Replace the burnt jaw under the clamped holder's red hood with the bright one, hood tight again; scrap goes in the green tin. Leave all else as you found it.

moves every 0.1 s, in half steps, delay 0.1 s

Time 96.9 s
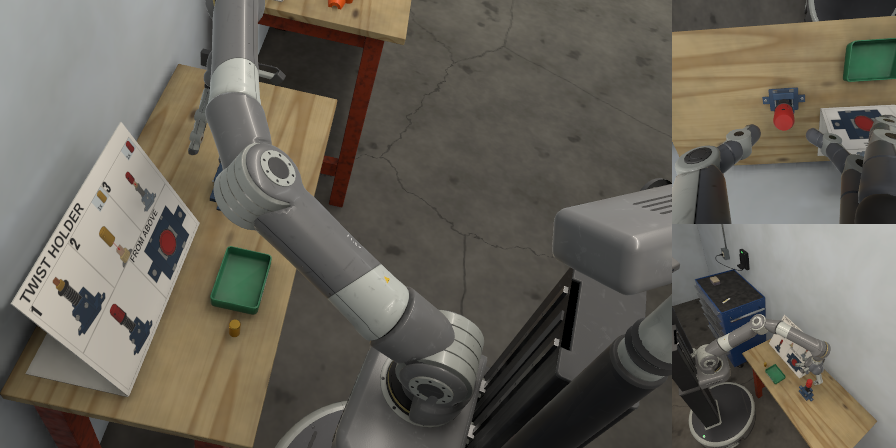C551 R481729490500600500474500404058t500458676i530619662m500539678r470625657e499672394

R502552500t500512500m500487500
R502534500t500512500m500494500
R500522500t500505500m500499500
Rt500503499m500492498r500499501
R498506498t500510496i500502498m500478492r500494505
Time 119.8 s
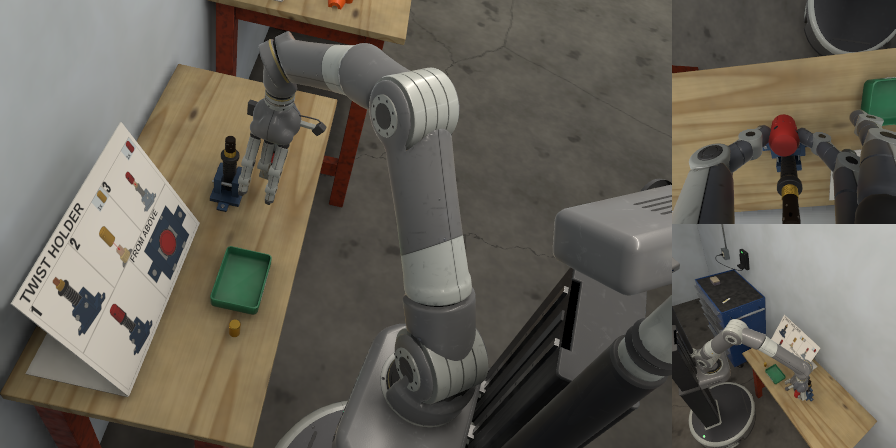C551 R505755486500600500468500405031t500472675i530594677m500526678r470596676e551640411

R502576500
R502562502
R500544500
R500530498
R500518498
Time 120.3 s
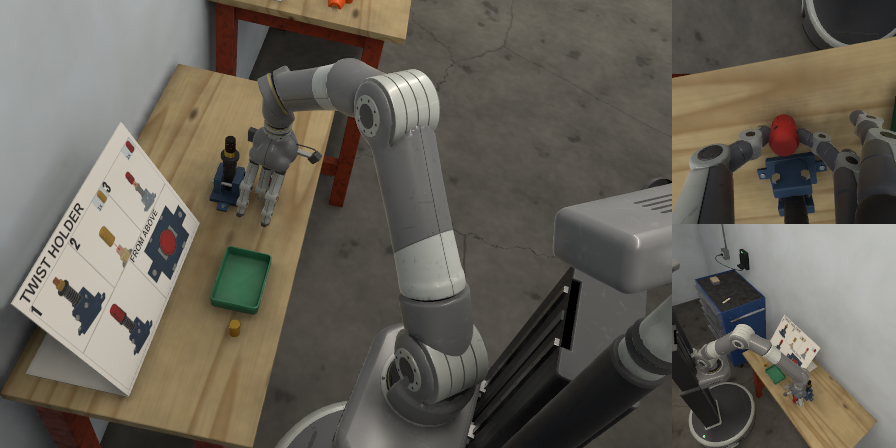C551 R506772486500600499464499407031t500472675i530594676m500526678r470596676e547646417

R500510500
R500504500
hold
hold
R500500500
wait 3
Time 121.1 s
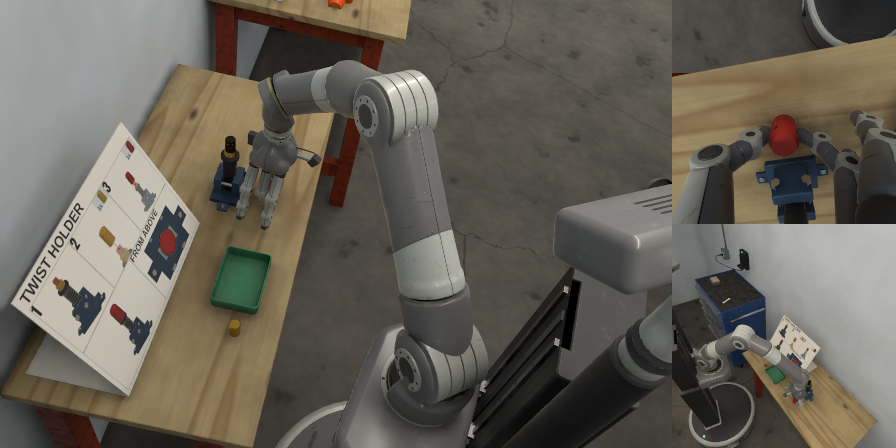C551 R506774486500600500464500407031t500472675i530594676m500526678r470596676e546647418

R500500500
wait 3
R500502500t500514496m500477492
R500504500500502500500t500504499m500493498
Rt500499500m500501500
R500502500500500500500t500498500m500502500
R500490500t500497500m500503500
R500472500t500496500i500502499m500504500r500502499
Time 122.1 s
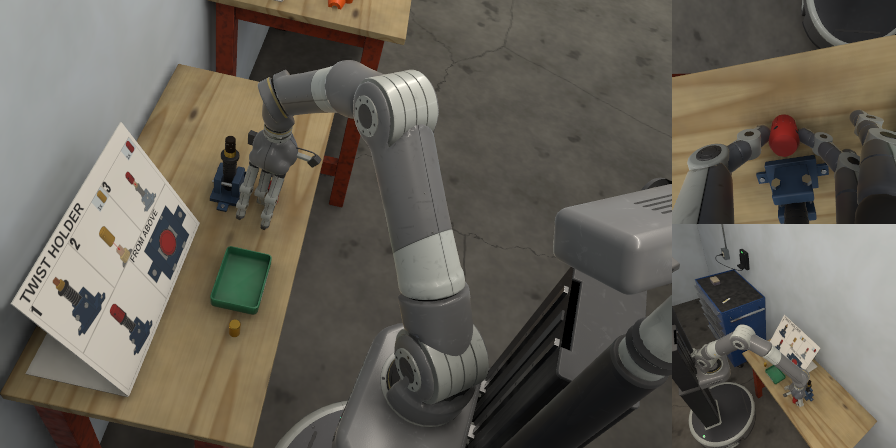C551 R506774486500600500463500407036t500470676i530594676m500529678r470596676e546647418

R500450500t500493500i500516492m500507500r500515491
R498436500i500517491m500505500r500520488
R490424501500496500500t500496500i500516490r500522486
R480416503500494500500i500512491r500514490
R466416505500494500500i500512490r500509493
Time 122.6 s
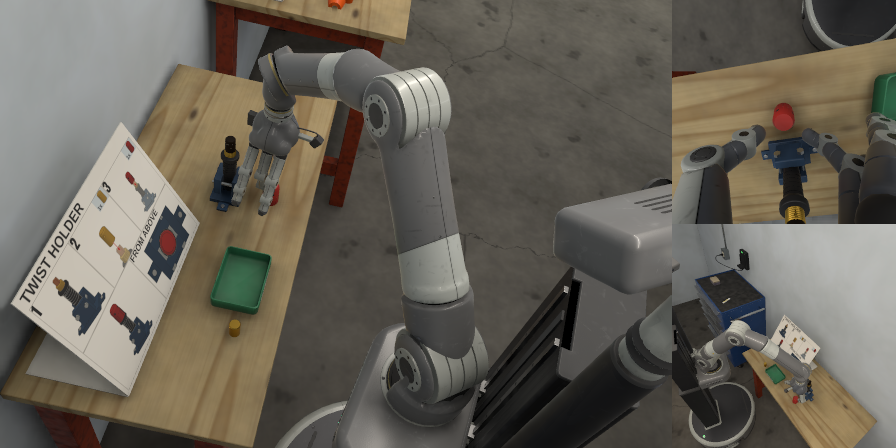C551 R504757487499600500465500406049t500463676i530612667m500535678r470618663e549642413

R456420506500492498500i500510492r500504496
R448426507500492498500r500505496
R445430508500492500500r500504496
R441438508500492500500i500501499
R441448508500494500500r500502498
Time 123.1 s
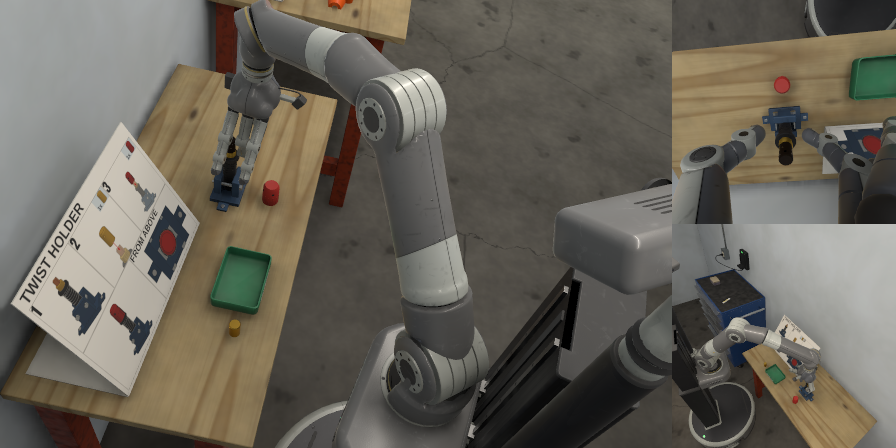C551 R491736489500600500472500404049t500463676i530624657m500535678r470624658e546641410

R449468509500496500500
R463488507
R480504505500498500500
R492514501
R500510500500500500500
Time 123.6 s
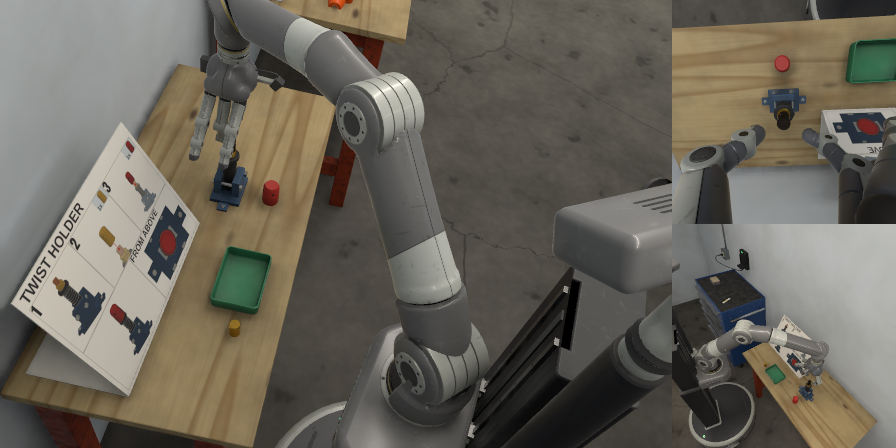C551 R481731490500600500475500403049t500463676i530624657m500535678r470625656e540646413

hold
hold
R500500500
R500502500t500504500m500496500
R500514500t500512500m500488500
R500526500
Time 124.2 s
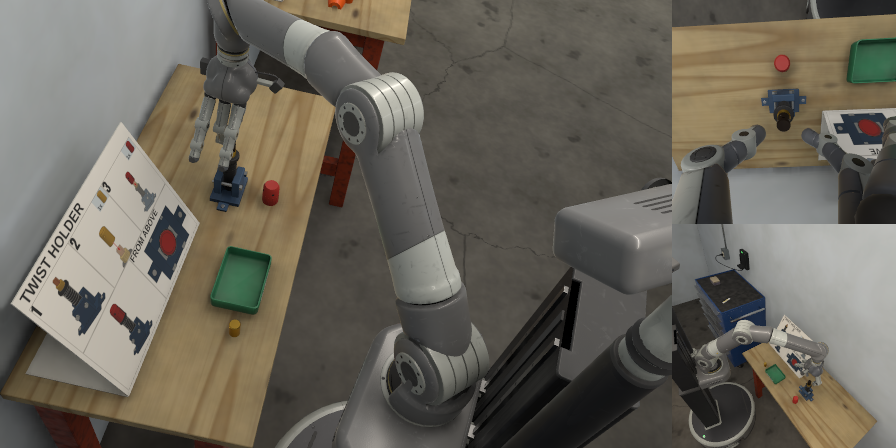C551 R481732490500600500475500403046t500464676i530624657m500533678r470625656e540646413

R498538500t500512500m500488500
R500542500t500508500m500493500
R500534498t500504499i500499501m500494498r500498502
R500520500t500508497i500494505m500487495r500493506
R500510500t500513495i500493506m500480492r500493506
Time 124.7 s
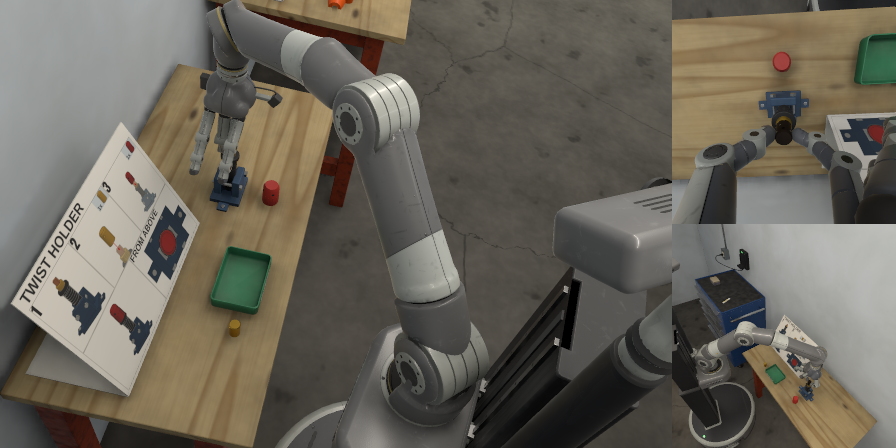C551 R481742490500600500475500403020t500477676i530624658m500520677r470624657e539648414

Ri500492506m500480492r500492506
Ri500492506m500481493r500492506
Ri500492506r500492506
Ri500492505r500492505
Ri500492505r500492505
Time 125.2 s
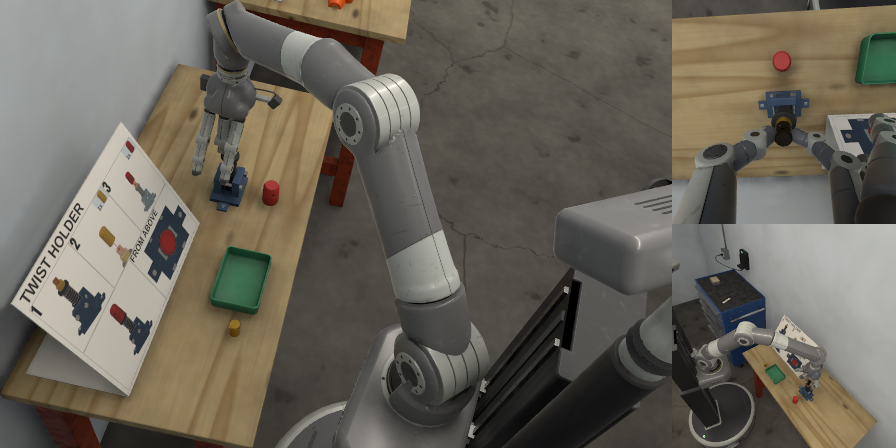C551 R481742490500600500475500403017t500478675i530612667m500518677r470612667e539648415

R500502500i500492505r500492505
R500492500i500492505r500492505
R500480500i500492504r500492505
R500462500i500493503r500494503
R501452496i500495502
